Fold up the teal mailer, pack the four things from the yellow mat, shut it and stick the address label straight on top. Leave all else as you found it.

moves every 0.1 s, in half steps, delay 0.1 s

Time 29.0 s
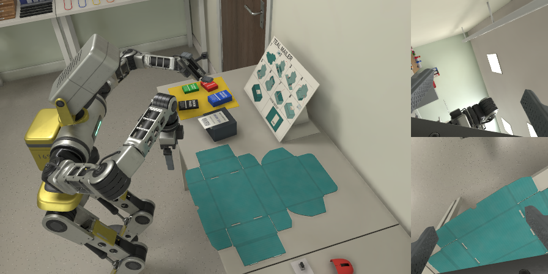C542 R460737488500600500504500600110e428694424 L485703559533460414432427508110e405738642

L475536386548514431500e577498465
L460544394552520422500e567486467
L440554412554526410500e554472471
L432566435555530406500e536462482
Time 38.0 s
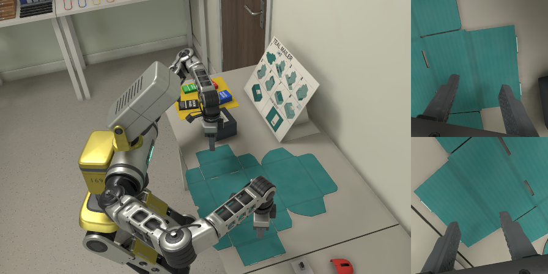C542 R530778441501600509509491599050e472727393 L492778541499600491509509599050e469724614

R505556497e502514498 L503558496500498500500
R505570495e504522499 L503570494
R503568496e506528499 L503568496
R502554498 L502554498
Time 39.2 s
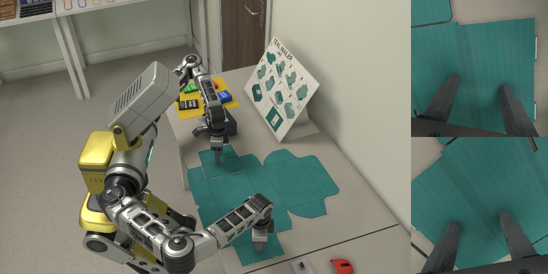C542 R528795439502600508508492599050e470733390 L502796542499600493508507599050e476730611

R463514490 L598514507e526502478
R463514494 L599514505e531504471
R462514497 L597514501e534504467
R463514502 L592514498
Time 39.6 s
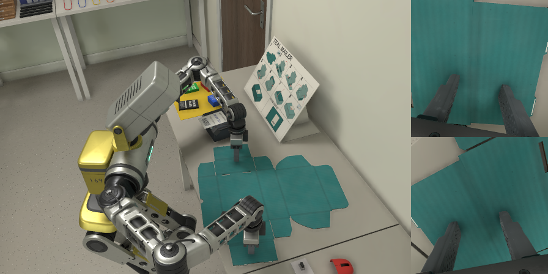C542 R521796438503600508508492599050e465733386 L521796543499600493507507599050e483729604

R473514501 L560514496
hold
hold
hold
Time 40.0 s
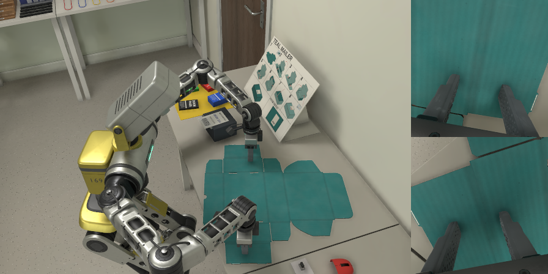C542 R518796438503600508508492599050e464733385 L530796542499600493508507599050e486729601

R486514500 L531514495496502499500
R478514500 L554512491
R482514501 L544514491
R488510500 L519512495
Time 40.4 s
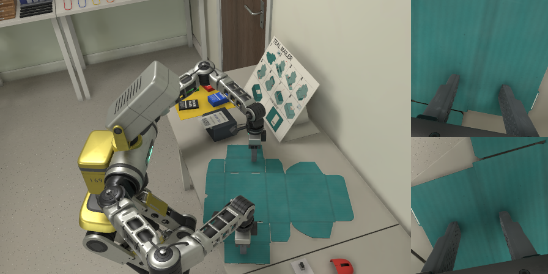C542 R516796438503600508508492599050e463733384 L535795541499600493508507599050e488730598

R492492499 L509492497
R496472497501500504530 L502472500496502499529
R506462491 L482462511
R511466482500500500540 L463466524500500498540
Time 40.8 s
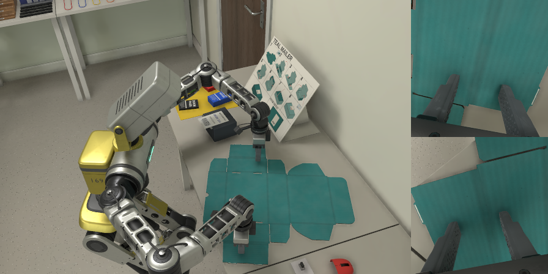C542 R515792437501600508508492599071e462732384 L537792541499600492509508599069e487728599

R514474476498502500530 L456472529502500498530
R514476478 L459476527e466486533
R508486487 L475486518
hold
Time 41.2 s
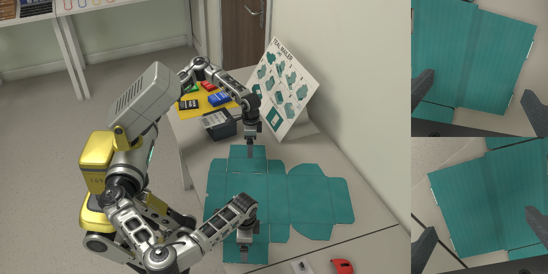C542 R518786433501600507509493599110e461731383 L528786547500600493509507599109e480726606

hold
R500500500
R500506500 L500506500
R500534500498498502500e506502503 L498534502502500500500
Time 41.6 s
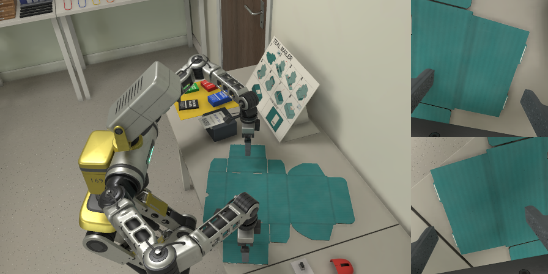C542 R518786433501600507509493599110e461731383 L528786547500600493509507599109e480726606

R500560500496498501500 L497560504504500501500
R500552502 L498552502
R499532504 L497530495
R500512512 L498512486
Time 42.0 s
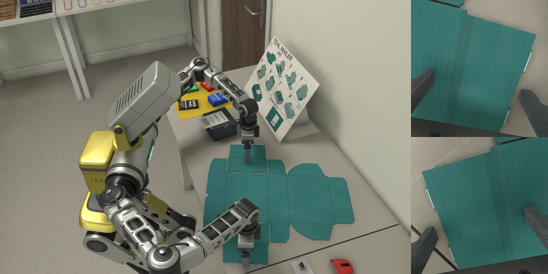C542 R518796433500600505508495600110e463733384 L527796548499600494509506599109e482729605

R501506518 L498506479
R501502518 L499504482
R502498514 L498498487
R502486511 L500486490
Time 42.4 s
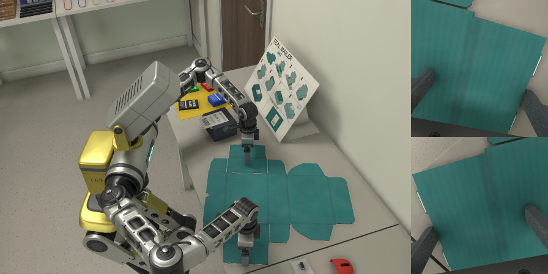C542 R518796435500600504508496600110e464733385 L527796546500600497508504600110e483729603

R502472513 L500472488
R501456518510500500500 L499458484490500500500
R502448525516500499500 L496448475484500501500
R502442535523498498500 L496442465475500502500
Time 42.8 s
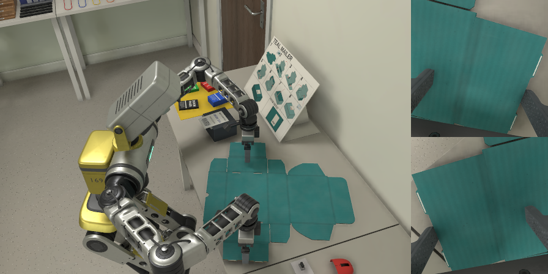C542 R518790436500600506509494599110e463731385 L527790545499600494508506600110e482727604

R503442543529498497500 L495442457471502503500
R503450553531498497500 L495450446469502503500
R504460558529498497500 L494460440469500503500e500498498
R505472564527500499500e507496505 L494474438473500503500e503496494
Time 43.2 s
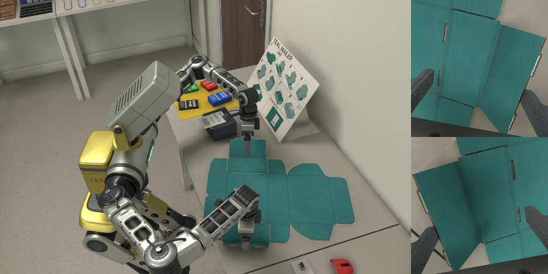C542 R519777444502597523508477597110e463729385 L527777537498597477508523597110e481725605

R505484564527500499500 L495484436475500502500
R504496562524500500500 L494496438475500502500
R504504549520500499500 L496504451479500502500
R501506508502500500500 L499506494498500502500
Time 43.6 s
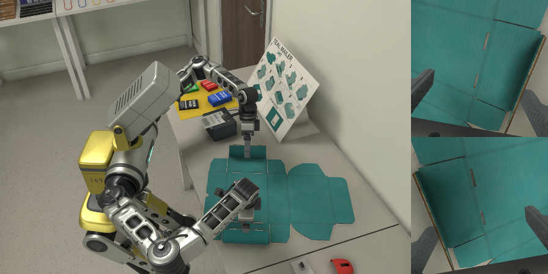C542 R520773455503593536508464593110e465729387 L526773526498593464508536593109e483725603

R496504463486500502500 L504504537514500498500
R494504440477500502500 L504504560523500498500
R494504440475500502500 L504504560525500498500
R496500463484500501500 L504500537516500499500
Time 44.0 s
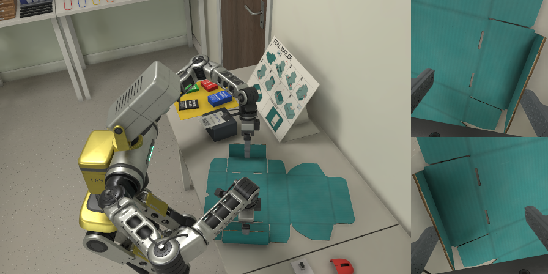C542 R519774449502596527508473596110e464728386 L526774532498596473508527596109e482724603

hold
hold
hold
R533514500496500501483e523494520 L531514495504500501484e518494477
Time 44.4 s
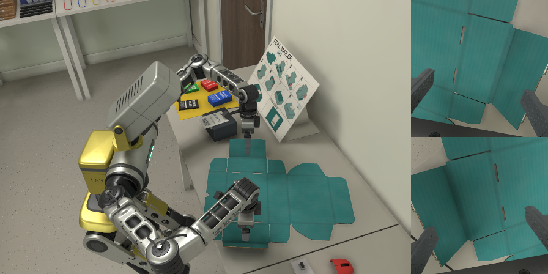C542 R519774445502597522508478597110e464728386 L526774535498597478508522597109e482724603

R565528499490500500467e544494540 L563528491510500500467
R579536500488500500500 L577536489513500498500
R575532499488500500483 L575532489513500498483
R575530499487500502500 L575530489513500498500
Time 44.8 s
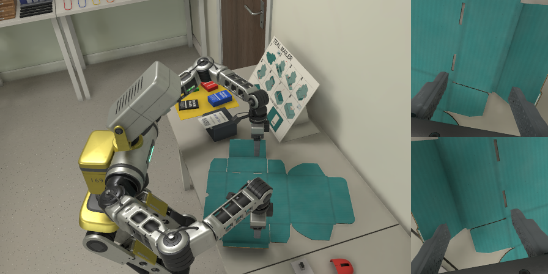C542 R532780445501599516508484598062e474728396 L539780533499599485508515598062e491724592

R571536500487500502500 L573536490513500498500
R553560499488500500500 L554558495511500498500
R531578499492500499500 L531578497508500499500
R514564500 L513564496504500499500
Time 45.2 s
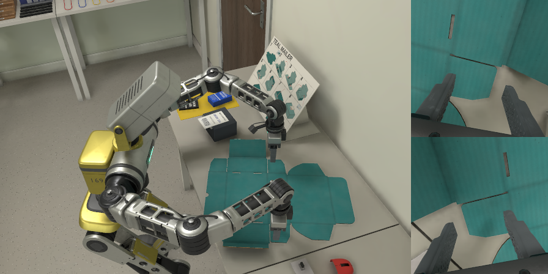C542 R545790445500600507508493599060e483733406 L552790531499600493508507599059e498730580

R505536505 L503536494
R502512513498500500500 L498514487
R501508520 L498508479e504498487
R501504520 L498504477e502494488
